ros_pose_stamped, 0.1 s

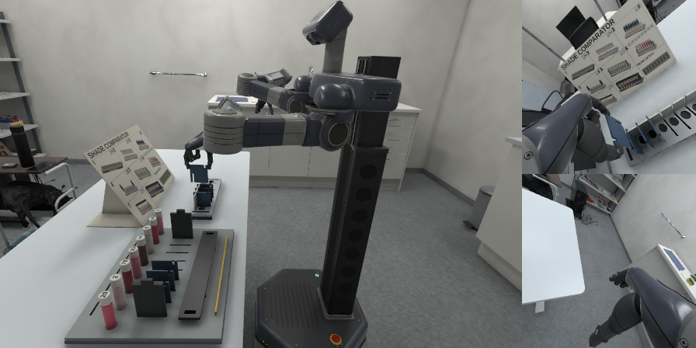R 222 -672 265, 0 0 -100, 77 -64 0, 96, tips 15 -12 123, 21 106 124, 4 106 125, -13 107 122, -28 104 102. L 480 23 189, 0 0 -100, -100 -1 0, 39, tips 15 -10 125, 16 -83 126, 6 -45 63, -10 -43 56, -22 -42 51. Base. Camera 288 955 550, -3 -92 -38, -100 2 4
right_pose: {position: {x: 0.2222, y: -0.6717, z: 0.2654}, orientation: {x: 0.907, y: 0.422, z: 0.001, w: 0.001}}
right_gripper: {position: 0.0960}
right_thumb: {thumb_x: 0.0150, thumb_y: -0.0120, thumb_z: 0.1231}
right_index: {index_x: 0.0211, index_y: 0.1056, index_z: 0.1242}
right_middle: {middle_x: 0.0040, middle_y: 0.1063, middle_z: 0.1253}
right_ring: {ring_x: -0.0125, ring_y: 0.1067, ring_z: 0.1216}
right_little: {little_x: -0.0281, little_y: 0.1044, little_z: 0.1022}
left_pose: {position: {x: 0.4804, y: 0.0235, z: 0.1893}, orientation: {x: 0.709, y: -0.705, z: 0.001, w: 0.001}}
left_gripper: {position: 0.0392}
left_thumb: {thumb_x: 0.0154, thumb_y: -0.0096, thumb_z: 0.1245}
left_index: {index_x: 0.0155, index_y: -0.0829, index_z: 0.1256}
left_middle: {middle_x: 0.0063, middle_y: -0.0447, middle_z: 0.0629}
left_ring: {ring_x: -0.0105, ring_y: -0.0425, ring_z: 0.0559}
left_little: {little_x: -0.0219, little_y: -0.0415, little_z: 0.0510}
base: {forward: 0.0000, left: 0.0000, turn_left: 0.000}

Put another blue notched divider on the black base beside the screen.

right_pose: {position: {x: 0.2221, y: -0.6716, z: 0.2651}, orientation: {x: 0.907, y: 0.422, z: 0.001, w: 0.000}}
right_thumb: {thumb_x: 0.0149, thumb_y: -0.0120, thumb_z: 0.1231}
left_pose: {position: {x: 0.4762, y: -0.0274, z: 0.1792}, orientation: {x: 0.709, y: -0.705, z: 0.002, w: 0.002}}
left_gripper: {position: 0.0241}
left_thumb: {thumb_x: 0.0162, thumb_y: -0.0297, thumb_z: 0.1224}
left_index: {index_x: 0.0172, index_y: -0.0635, index_z: 0.1233}
left_middle: {middle_x: 0.0063, middle_y: -0.0448, middle_z: 0.0628}
left_ring: {ring_x: -0.0107, ring_y: -0.0428, ring_z: 0.0555}
left_little: {little_x: -0.0211, little_y: -0.0406, little_z: 0.0519}
base: {forward: -0.0002, left: 0.0001, turn_left: 0.000}
